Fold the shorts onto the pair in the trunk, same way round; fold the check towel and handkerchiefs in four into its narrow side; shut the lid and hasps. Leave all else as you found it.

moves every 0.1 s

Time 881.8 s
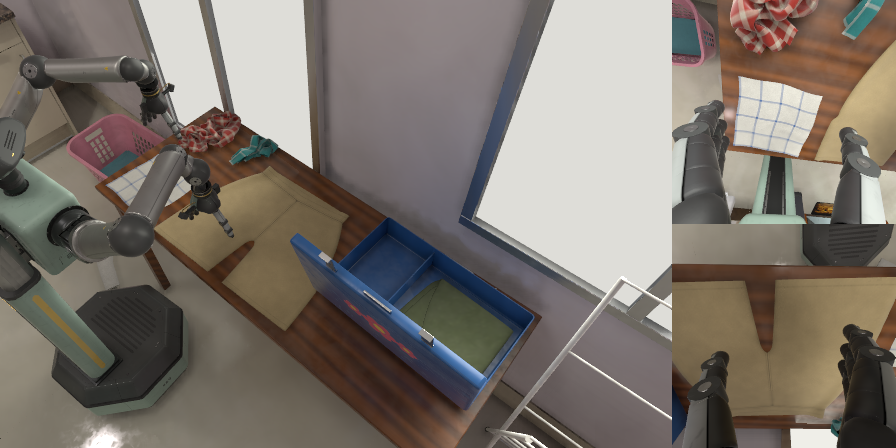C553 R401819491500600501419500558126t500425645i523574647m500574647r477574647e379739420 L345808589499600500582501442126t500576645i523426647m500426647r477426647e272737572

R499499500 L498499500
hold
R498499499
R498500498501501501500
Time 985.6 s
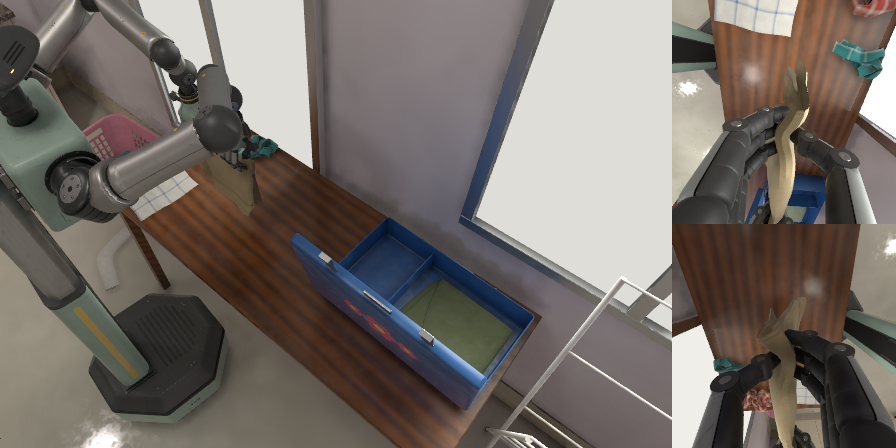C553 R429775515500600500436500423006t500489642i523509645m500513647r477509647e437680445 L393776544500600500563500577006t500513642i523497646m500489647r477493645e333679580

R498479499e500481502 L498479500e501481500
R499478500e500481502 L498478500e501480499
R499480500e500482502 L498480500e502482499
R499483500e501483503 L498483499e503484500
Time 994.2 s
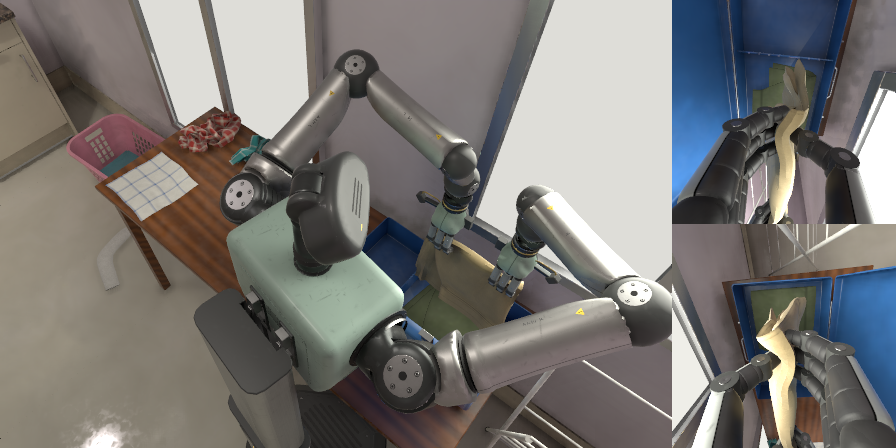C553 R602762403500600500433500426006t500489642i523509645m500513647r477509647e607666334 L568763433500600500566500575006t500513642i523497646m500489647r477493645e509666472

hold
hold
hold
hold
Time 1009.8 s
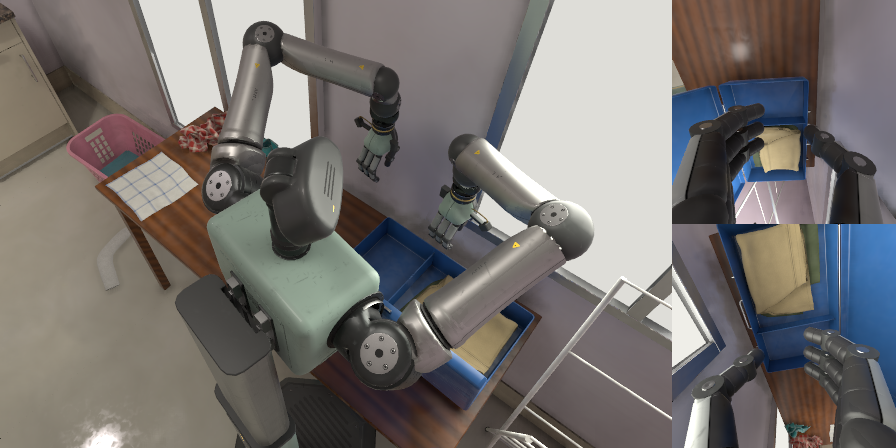C553 R573760439500600500424500436045t500468645i523531646m500531646r477531646e589666370 L529761494500600500577501564046t500532645i523469647m500469647r477469647e458667500

B493537504
B492541505
B490544506
B490548506
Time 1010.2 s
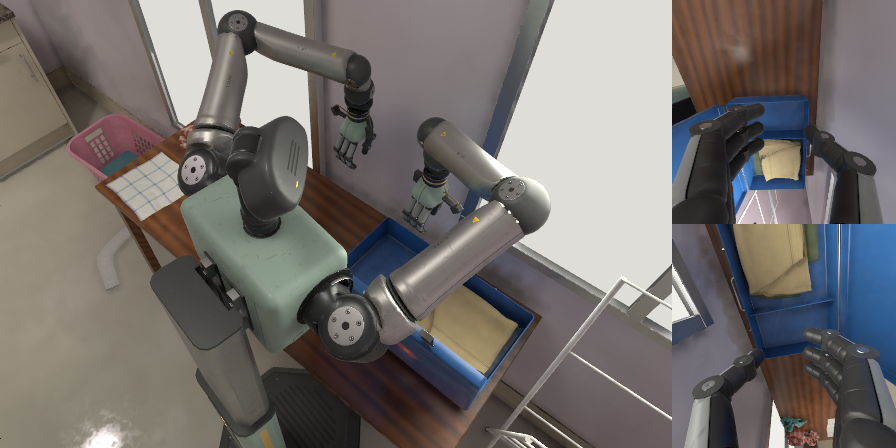C553 R558761452500600500424500434045t500468645i523531646m500531646r477531646e575666383 L513761506499600500576501565046t500532645i523469647m500469647r477469647e442667512

B489551506
B489554507
B488557508
B488559507
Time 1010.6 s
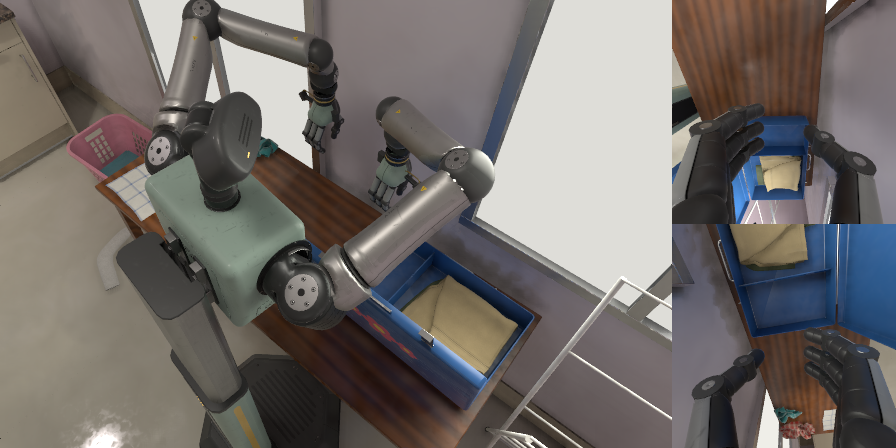C553 R534760471500600500426500433045t500468645i523531646m500531646r477531646e555666400 L488761524500600500574501567046t500532645i523469647m500469647r477469647e420667526

B487561507
B486564508
B486566509
B486566508
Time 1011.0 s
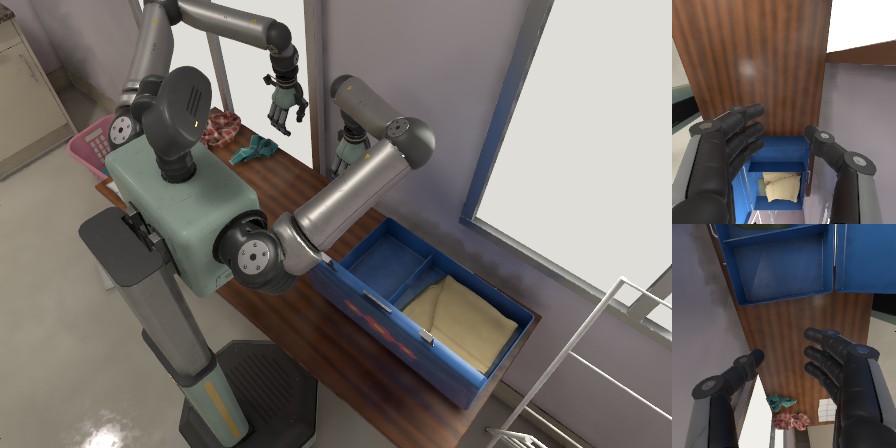C553 R508760490500600500428500431045t500468645i523531646m500531646r477531646e532666420 L461761543500600499572501569046t500532645i523469647m500469647r477469647e393667542

B486567508
B486567508
B486567509
R500500498 B486568509
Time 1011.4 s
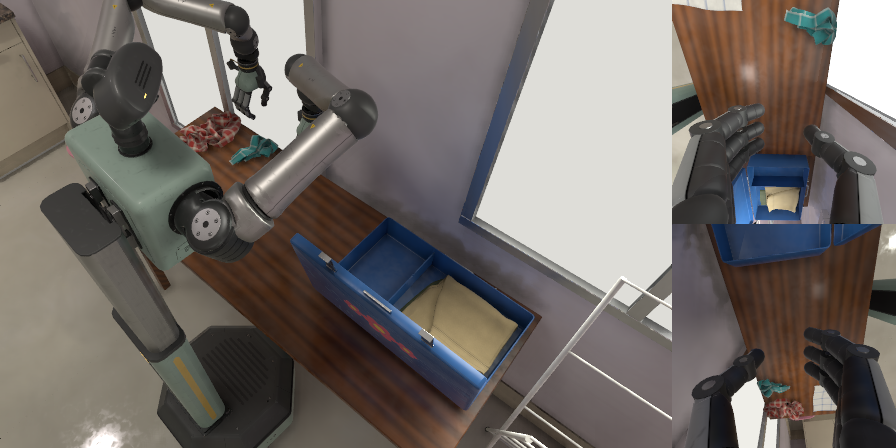C553 R481761510500600500430500429045t500468645i523531646m500531646r477531646e507666440 L432761561500600499571501571046t500532645i523469647m500469647r477469647e365667559

B486567508
B486566508
B487564508
B487562508
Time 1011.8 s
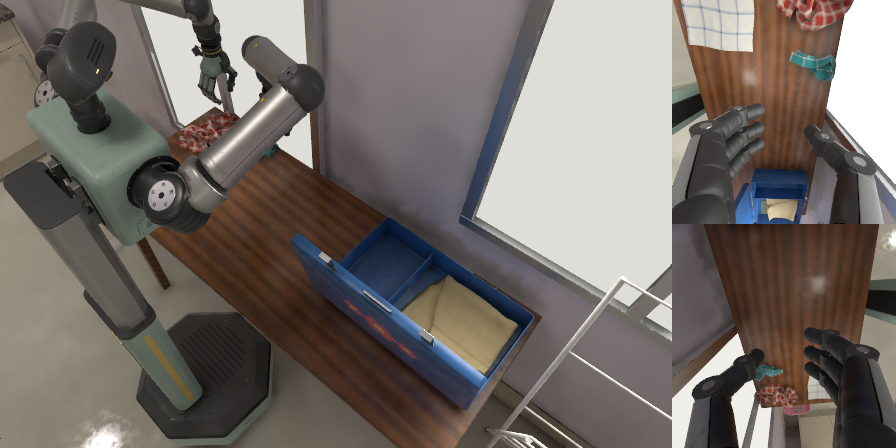C553 R454760529500600500431500427045t500468645i523531646m500531646r477531646e481666459 L404761579500600499569501573046t500532645i523469647m500469647r477469647e337667575

B487560508
B488558507
B489555507
B489553507
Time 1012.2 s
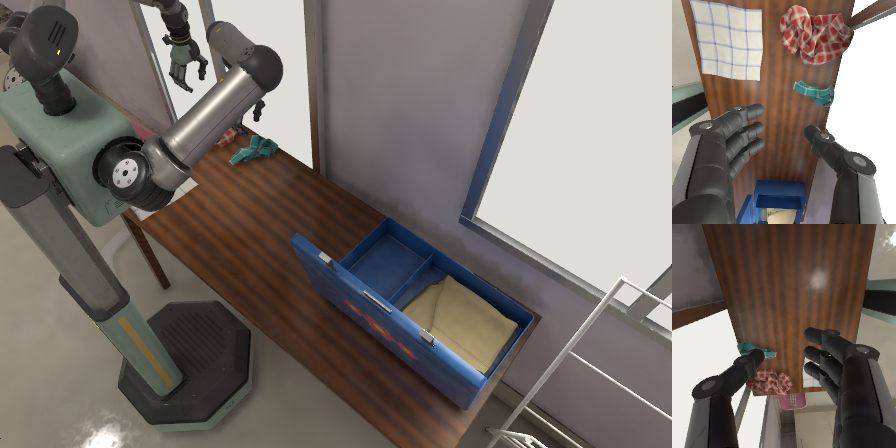C553 R430761545500600500433500426045t500468645i523531646m500531646r477531646e458666476 L379761593500600499567501574046t500532645i523469647m500469647r477469647e311667588

B490549506
B490547506
B491542505
B492538505
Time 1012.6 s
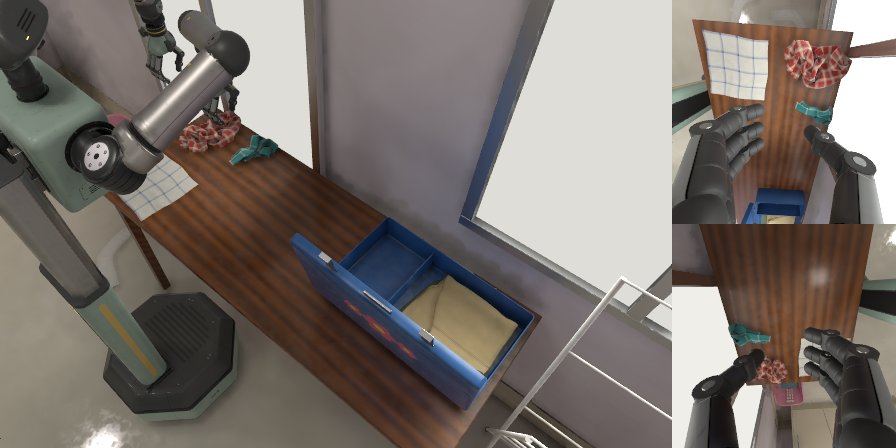C553 R410761557500600500434500425045t500468645i523531646m500531646r477531646e440666489 L358761604500600499566501575046t500532645i523469647m500469647r477469647e290667598

B493534504
B494530504
B495525503
B496521503
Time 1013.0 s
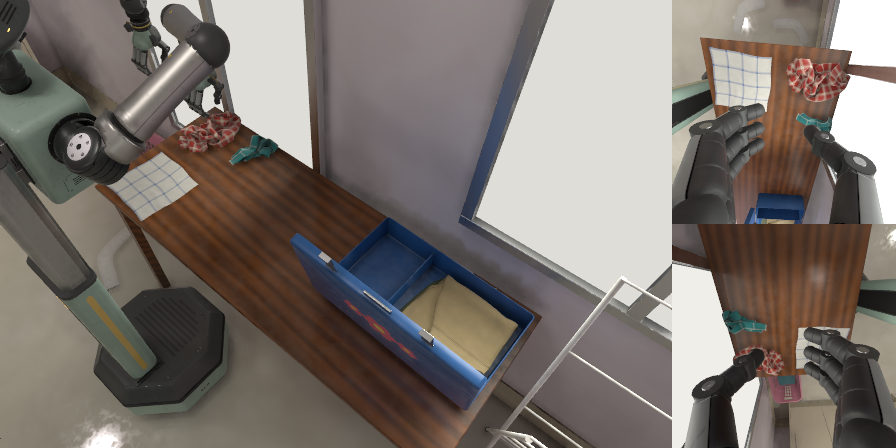C553 R400761563500600500435500424045t500468645i523531646m500531646r477531646e427666497 L347761610500600499565501576046t500532645i523469647m500469647r477469647e277667605

B497517502
B498512501
B498507501
hold
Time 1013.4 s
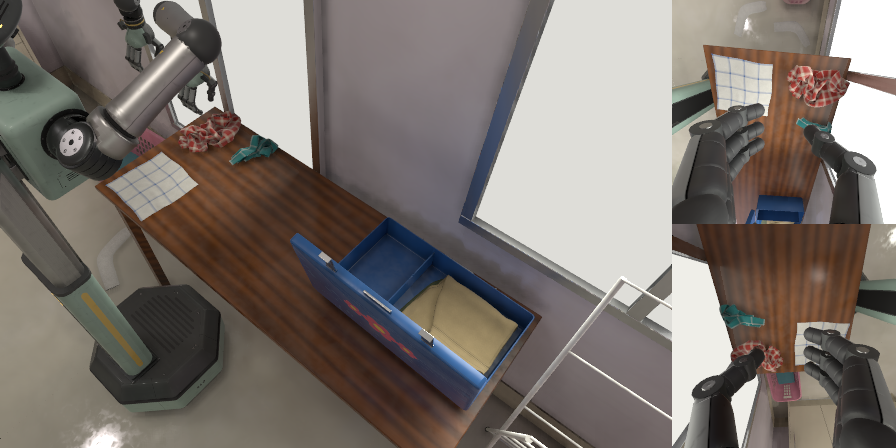C553 R394761567500600500435500424045t500468645i523531646m500531646r477531646e422666501 L341761614500600499565501576046t500532645i523469647m500469647r477469647e271667607

hold
hold
hold
hold
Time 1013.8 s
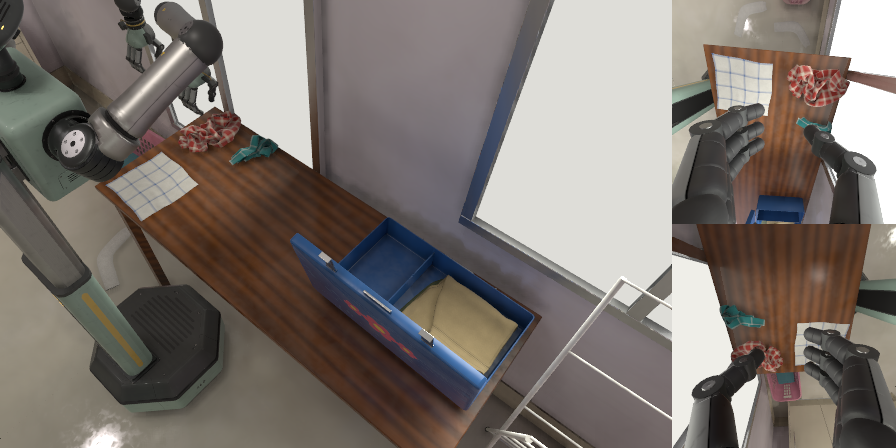C553 R395761566500600500435500424045t500468645i523531646m500531646r477531646e422666501 L342761613500600499565501576046t500532645i523469647m500469647r477469647e271667607

hold
hold
hold
hold
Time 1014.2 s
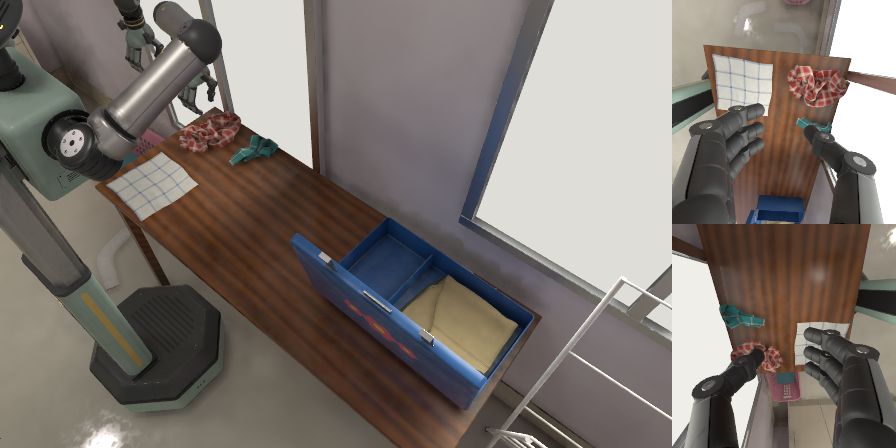C553 R394761566500600500436500424045t500468645i523531646m500531646r477531646e422666501 L341761613500600499565501576046t500532645i523469647m500469647r477469647e271667607

hold
R500502498e499504502 L500502498e503504500
R500507499e499509502 L500507499e503509500
R500512499e499514502 L499512499e503513500
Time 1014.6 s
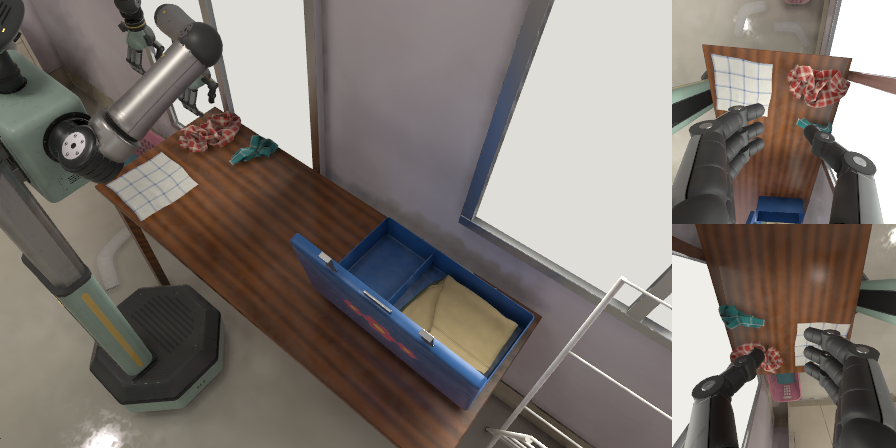C553 R394763566500600500436500424045t500468645i523531646m500531646r477531646e422668501 L342763613500600499565501576046t500532645i523469647m500469647r477469647e271669607

R500516499e500518501 L499516499e503517500
R499520498e500522502 L500520498e503521501
R499523498e500524502 L500523498e503523501
R500525498e500524502 L500524498e503524501
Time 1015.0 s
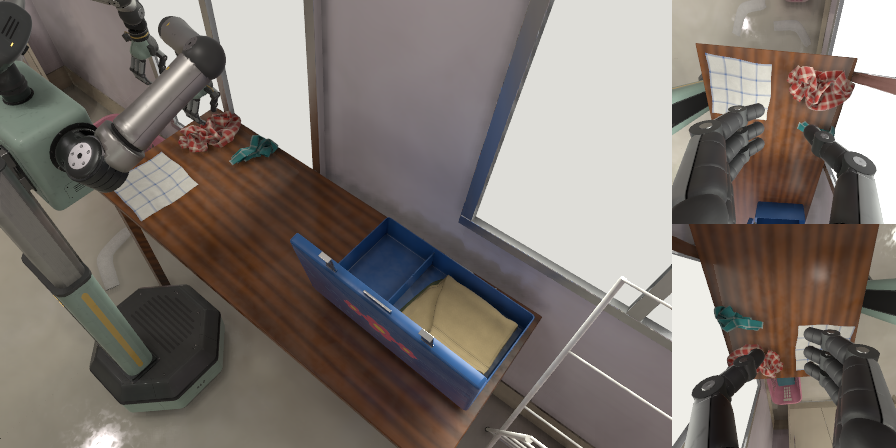C553 R394773566500600500435500424045t500468645i523531646m500531646r477531646e422676501 L342773613500600499565501576046t500532645i523469647m500469647r477469647e271677608

R500525498e500524502 L500524498e503524501
R500520499e500522502 L500520499e503522501
R500518498e500521501 L500518499e503520500
R500519498e499521501 L500518498e502520500
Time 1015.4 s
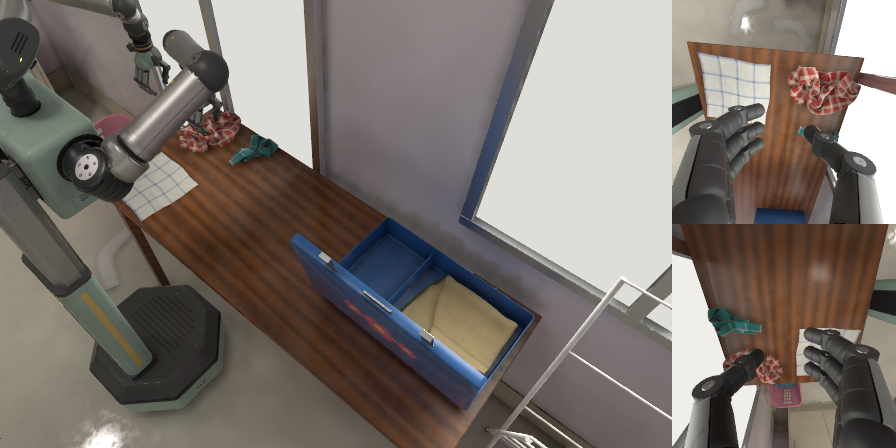C553 R394782566500600500436500424045t500468645i523531646m500531646r477531646e422686501 L342782613500600499565501576046t500532645i523469647m500469647r477469647e271687608

R500520498e499522501 L500520498e502522500
R500520499e499522502 L500520498e503522500
R500521499e500523502 L500521499e503522501
R499519498e500521502 L500519499e502521501
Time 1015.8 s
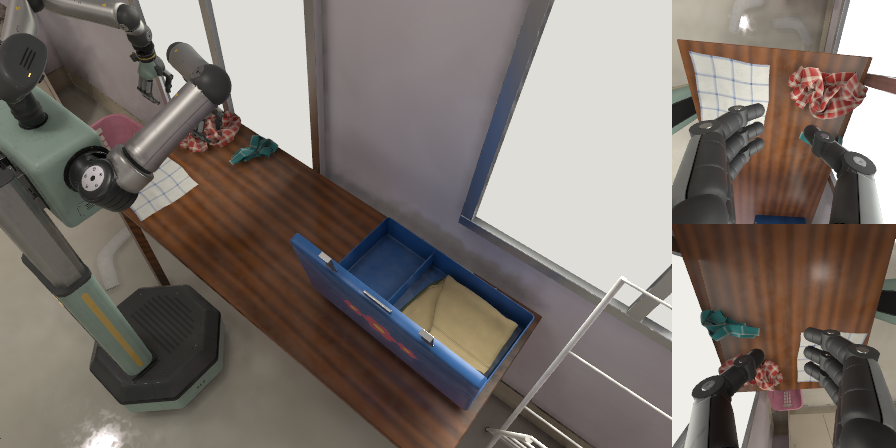C553 R394792566500600500436500424045t500468645i523531646m500531646r477531646e422696501 L342792613500600499565501576046t500532645i523469647m500469647r477469647e271696608

R500518498e500520501 L499518499e502520500
R500517498e499520501 L499517498e502519500
R500519498e499521501 L500518498e503520500
R500520499e499521502 L500519498e503521500
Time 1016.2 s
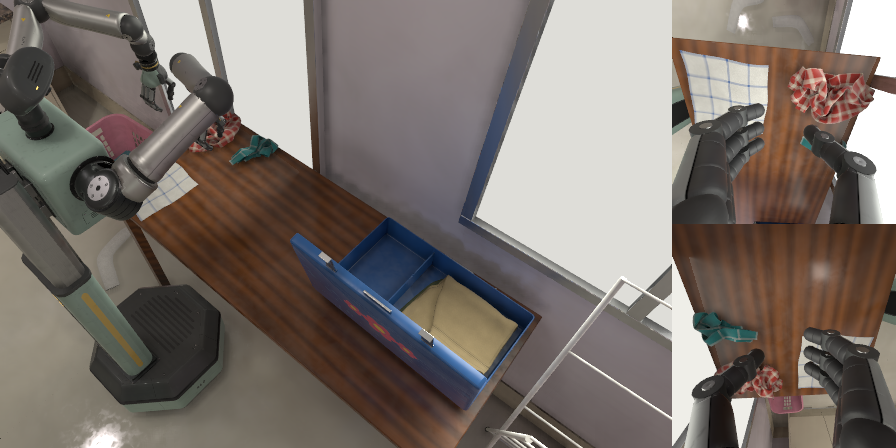C553 R394801566500600500436500424045t500468645i523531646m500531646r477531646e422704501 L342800613500600499565501576046t500532645i523469647m500469647r477469647e271705608

R500519499e499521502 L500519499e503521500
R500518499e499521501 L500519499e502521500
R499520499e500522501 L500520499e502521500
R499521498e500522502 L500520498e503522500
